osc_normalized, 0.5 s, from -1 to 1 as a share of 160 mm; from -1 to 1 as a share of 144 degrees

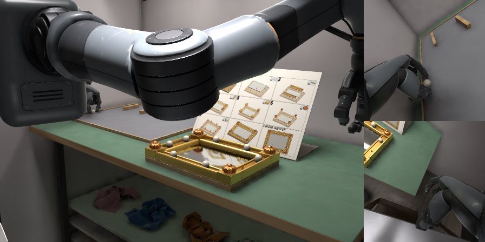R 455 -523 228, -43 -3 -90, 90 8 -43, 28, tips 17 16 108, 27 77 109, 6 44 74, -13 40 66. L 436 744 27, 2 0 -100, -84 -54 -1, 15, tips 17 -25 123, 25 -68 125, 6 -44 75, -13 -40 66. Base. Camera -112 -860 393, 53 81 -25, 84 -55 1

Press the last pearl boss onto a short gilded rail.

[0.000, 0.000, 0.000, 0.000, 0.000, 0.000, 0.41, 0.000, 0.000, 0.000, 0.000, 0.000, 0.000, 0.000, 0.000, 0.000, 0.000, 0.000, 0.000, -0.002, 0.005, -0.005, 0.000, 0.000, 0.000, 0.85, -0.001, -0.045, 0.000, -0.009, 0.041, 0.000, 0.000, 0.000, 0.000, 0.000, 0.000, 0.000, 0.000, 0.000, 0.000]
